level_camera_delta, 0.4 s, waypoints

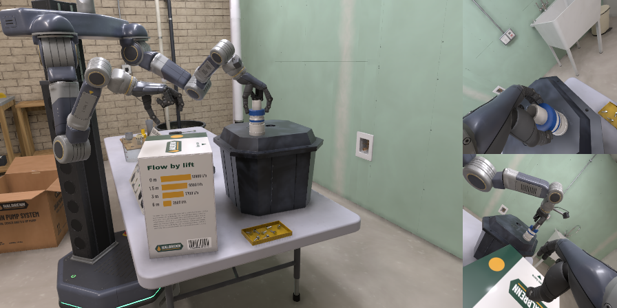R -209 173 1077, 39 91 17, 83 -42 36, 67, tips 15 6 125, 24 88 125, 7 87 125, -10 40 66, -21 39 59. L 86 195 1240, 1 100 -1, -98 1 -21, 57, tips 15 -10 125, 24 -82 126, 7 -82 126, -10 -41 66, -21 -39 59. Base. Camera 1107, -1 28 96, 100 4 0

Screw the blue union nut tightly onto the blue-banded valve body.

R500500501500500500501t501499499i500500501m499500500r500500500l500500500 L500501502501497501483t500496500i499503500m499504499r500500498l500500498 B500500500
